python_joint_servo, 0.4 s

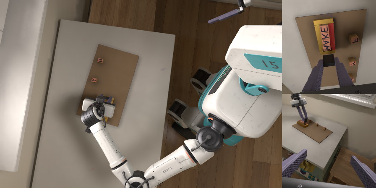R joints 68 110 -56 144 -56 39 -24, 357 -213 283, 52 63 -57, 78 -63 0, 128. L joints 66 71 -66 95 -82 77 -47, 481 349 99, 14 -34 -93, 92 38 0, 33. Torso joints 300. Camera 305 345 1302, 5 -9 -99, -80 -61 2
right.servo_j([1.179, 1.924, -0.980, 2.511, -0.976, 0.674, -0.423])
right.gripper.move(0.128)
left.servo_j([1.147, 1.246, -1.149, 1.657, -1.429, 1.340, -0.823])
left.gripper.move(0.033)
torso.move(0.300)

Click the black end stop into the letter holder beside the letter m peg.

right.servo_j([1.178, 1.925, -0.979, 2.512, -0.977, 0.675, -0.422])
left.servo_j([1.129, 1.254, -1.152, 1.649, -1.419, 1.333, -0.878])
left.gripper.move(0.000)
